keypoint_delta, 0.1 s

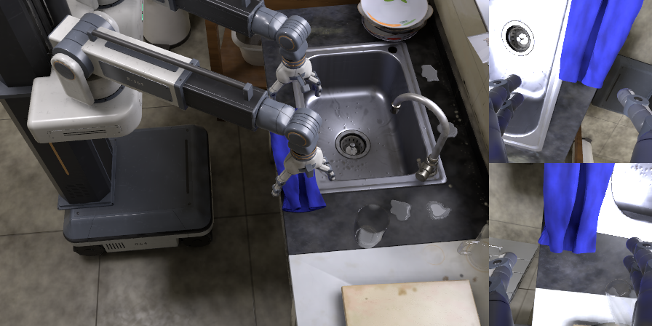R 108 1264 716, 5 100 2, 95 -6 32, 126, tips 0 -73 146, 12 72 147, -12 72 147. L 97 1261 984, 5 100 1, -95 5 -32, 112, tips 0 65 146, 12 -64 147, -12 -64 147. Camera 2164, -3 85 52, 100 3 0

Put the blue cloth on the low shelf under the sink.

R514509508495499517506500478t500501500i500500500m500500500 L495508484502501515503500478t500500500i500500500m500500500
